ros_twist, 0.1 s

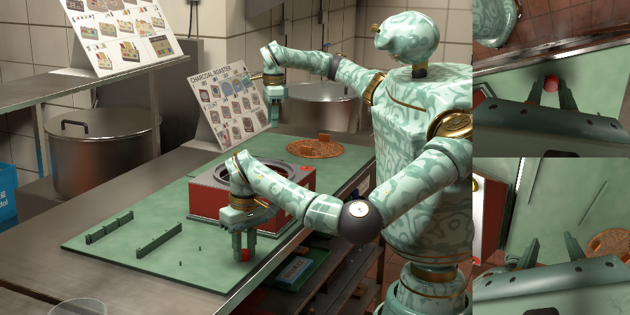R 377 -412 1037, 0 0 -100, -1 -100 0, 49. L 557 150 879, 0 0 -100, 89 46 0, 28. Base. Camera 761 1456 1567, -13 -94 -32, -99 14 -1

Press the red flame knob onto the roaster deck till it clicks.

right_twist: {linear: {x: 0.000, y: 0.000, z: 0.000}, angular: {x: 0.00, y: 0.00, z: 0.00}}
right_gripper: {position: 0.049}
left_twist: {linear: {x: -0.001, y: -0.001, z: 0.014}, angular: {x: 0.00, y: 0.00, z: 0.00}}
left_gripper: {position: 0.000}
cmd_vel: {linear: {x: 0.000, y: 0.000}, angular: {z: 0.00}}
